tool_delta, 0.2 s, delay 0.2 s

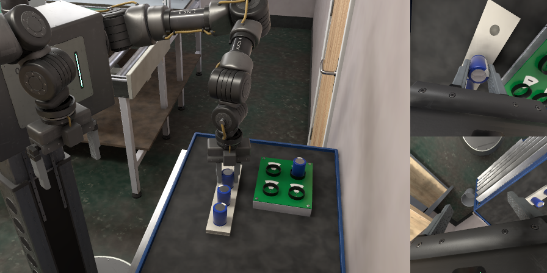R -274 536 661, 0 100 0, 64 0 77, 110. L 57 756 881, 0 100 0, 100 0 2, 34. Base. Camera 799, 0 57 82, 100 1 0

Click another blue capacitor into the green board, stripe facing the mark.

L499503475500500499466 B500500500
